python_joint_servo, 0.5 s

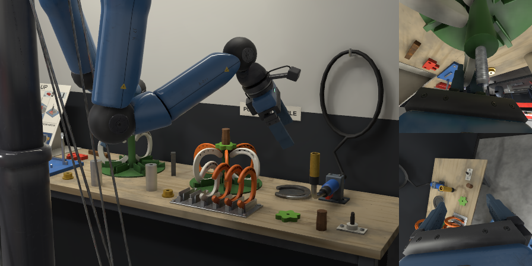R joints 14 -17 136 0 -85 -143, 419 -301 270, 55 -14 -83, -68 -66 -34, 94. L joints 31 24 58 -28 -92 110, 411 541 94, -38 32 -87, -65 -76 1, 13. Torso joints 845. Base. Camera -567 -1189 544, 62 76 -21, 77 -63 -1
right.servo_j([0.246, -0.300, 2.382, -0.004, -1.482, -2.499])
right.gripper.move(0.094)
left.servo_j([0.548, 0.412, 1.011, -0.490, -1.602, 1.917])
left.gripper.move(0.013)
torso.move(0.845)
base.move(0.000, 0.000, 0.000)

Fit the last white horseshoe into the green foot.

left.servo_j([0.548, 0.410, 1.014, -0.491, -1.602, 1.918])
left.gripper.move(0.028)
